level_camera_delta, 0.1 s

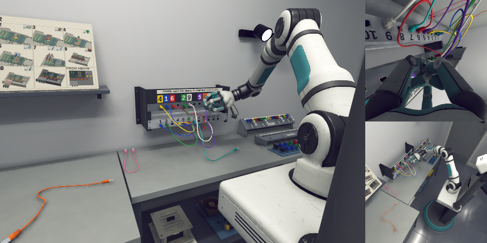R 124 201 979, -90 43 6, -41 -82 -39, 10, tips 0 2 139, -14 4 115, 5 16 141, -7 19 142, 21 7 90. Base. Camera 1308, 0 27 96, 100 -2 0

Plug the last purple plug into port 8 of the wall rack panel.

R497500505500500501495t500516484i496502493m497487493r500491496l499499504 B500500500
